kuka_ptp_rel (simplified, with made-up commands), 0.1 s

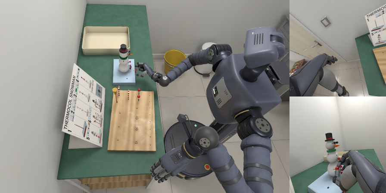R joints 0 41 -29 116 -52 -82 134, 519 -370 110, 87 -21 -45, 6 -85 52, 2, tips 18 33 106, 18 56 108, 7 43 67, -10 41 59, -22 40 54. L joints 96 69 -65 124 73 -105 70, 462 316 349, 0 0 -100, -92 -38 0, 96, tips 15 12 123, 21 -106 124, 4 -106 125, -13 -107 122, -28 -104 102. Torso joints 691. Base. Camera 619 469 1090, -12 -53 -84, -99 11 7

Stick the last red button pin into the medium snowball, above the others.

R: PTP_REL {A1 0.25, A2 -1.00, A3 1.18, A4 -1.56, A5 -1.06, A6 -0.02, A7 3.33}
R: GRIP(0.0)
